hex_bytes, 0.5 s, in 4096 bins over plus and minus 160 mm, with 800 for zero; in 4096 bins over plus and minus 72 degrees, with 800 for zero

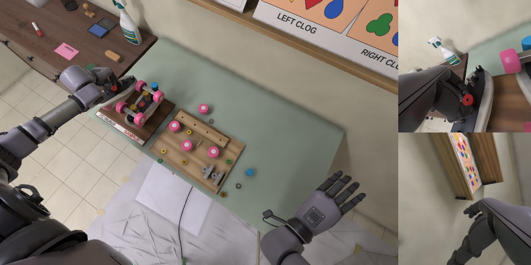R 368 570 44, 82 44 37, 18 -80 57, 96, tips 15 -12 123, 26 105 124, 5 106 125, -16 106 122, -40 102 103. L -376 728 496, 0 100 0, -7 0 -100, 21, tips 15 -24 124, 22 -62 127, 5 -58 125, -12 -42 57, -27 -39 53. Base. Head 33 69. Camera 869, 0 93 36, 100 0 0

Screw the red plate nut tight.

8008008008008008000008008008008008008008008008008008008008008008007EA7F98247F98022959DD7FC8588038107867FA80074D7FD80080C83280080C826800800800800800
